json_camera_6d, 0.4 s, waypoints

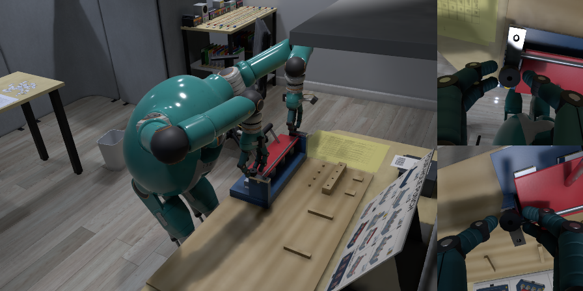R 109 77 1227, 7 85 52, 72 -40 56, 30, tips 0 -24 146, 12 23 146, -12 23 146. L 281 -71 1450, 7 85 51, -43 49 -76, 30, tips 0 24 145, 12 -23 146, -12 -23 146. Base. Camera 852, -7 -85 -52
{"right": {"position": [0.109, 0.077, 1.227], "rotation": [-0.687, -0.333, 0.646, 0.723, -0.402, 0.562], "gripper": 0.030, "thumb": [0.000, -0.024, 0.146], "index": [0.012, 0.023, 0.146], "middle": [-0.012, 0.023, 0.146]}, "left": {"position": [0.281, -0.071, 1.450], "rotation": [0.900, 0.167, -0.402, -0.430, 0.492, -0.757], "gripper": 0.030, "thumb": [0.000, 0.024, 0.145], "index": [0.012, -0.023, 0.146], "middle": [-0.012, -0.023, 0.146]}, "base": [0.000, 0.000, 0.000]}

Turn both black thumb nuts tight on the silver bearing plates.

{"right": {"position": [0.109, 0.077, 1.227], "rotation": [-0.994, 0.100, -0.039, -0.085, -0.509, 0.856], "gripper": 0.031, "thumb": [0.000, -0.024, 0.146], "index": [0.012, 0.023, 0.146], "middle": [-0.012, 0.024, 0.147]}, "left": {"position": [0.281, -0.070, 1.450], "rotation": [0.889, -0.290, 0.355, 0.453, 0.432, -0.780], "gripper": 0.030, "thumb": [0.000, 0.025, 0.146], "index": [0.012, -0.024, 0.146], "middle": [-0.012, -0.023, 0.146]}, "base": [0.000, 0.000, 0.000]}
